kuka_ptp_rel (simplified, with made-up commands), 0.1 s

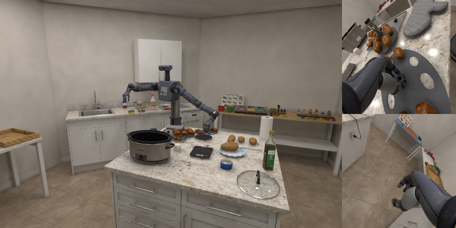R joints 63 69 -54 117 69 -72 30, 521 -291 288, 0 -1 -100, 97 26 0, 22, tips 15 21 124, 15 73 126, 7 43 74, -10 40 66, -21 39 59. L joints -27 50 64 42 82 -89 -103, 141 728 18, 0 0 -100, -91 42 0, 8, tips 15 -29 124, 15 -61 126, 6 -44 71, -10 -40 63, -21 -40 56. Torso joints 867. Base. Camera 1972 1982 715, -69 -69 -22, -71 71 0

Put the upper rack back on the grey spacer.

R: PTP_REL {A1 -0.05, A2 0.09, A3 0.01, A4 -0.03, A5 0.07, A6 0.11, A7 -0.09}
R: GRIP(21.9)
L: PTP_REL {A1 -0.84, A2 -0.23, A3 0.75, A4 1.41, A5 0.17, A6 -0.48, A7 0.89}
L: GRIP(0.0)
